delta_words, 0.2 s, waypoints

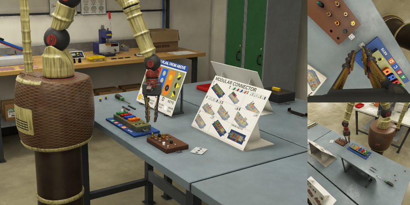R -9 628 2050, -1 100 1, -99 -1 13, 21. Base. Camera 725, 0 26 97, 100 0 0

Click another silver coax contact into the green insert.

R right 28 down 7 near 49 ccw 11
